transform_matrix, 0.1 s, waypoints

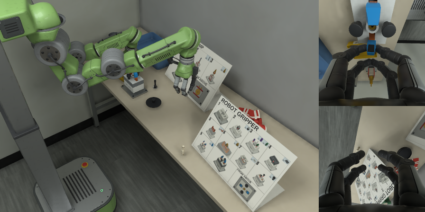R 521 -453 319, 0 0 -100, 94 34 0, 27, tips 19 -21 146, 18 21 147, -18 22 147, -18 -21 147. L 539 69 146, 0 32 -95, -100 1 1, 11, tips 18 12 145, 18 -15 146, -18 -6 146, -18 3 146. Base. Camera -151 -1181 1124, 44 60 -68, 80 -59 -1
right matrix: -0.343 0.939 0.000 0.521 0.939 0.343 0.002 -0.453 0.002 0.001 -1.000 0.319; gripper: 0.027; thumb: 0.019 -0.021 0.146; index: 0.018 0.021 0.147; middle: -0.018 0.022 0.147; ring: -0.018 -0.021 0.147
left matrix: -0.015 -1.000 0.000 0.539 -0.949 0.015 0.316 0.069 -0.316 0.005 -0.949 0.146; gripper: 0.011; thumb: 0.018 0.012 0.145; index: 0.018 -0.015 0.146; middle: -0.018 -0.006 0.146; ring: -0.018 0.003 0.146
base: 0.000 0.000 0.000

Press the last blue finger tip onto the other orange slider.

right matrix: -0.330 0.944 -0.004 0.520 0.944 0.330 0.002 -0.453 0.004 -0.003 -1.000 0.319; gripper: 0.028; thumb: 0.019 -0.022 0.146; index: 0.018 0.021 0.146; middle: -0.018 0.021 0.147
left matrix: -0.012 -1.000 -0.004 0.539 -0.951 0.010 0.310 0.069 -0.310 0.007 -0.951 0.146; gripper: 0.001; thumb: 0.018 -0.016 0.128; index: 0.018 0.026 0.120; middle: -0.018 0.034 0.115; ring: -0.018 -0.038 0.113
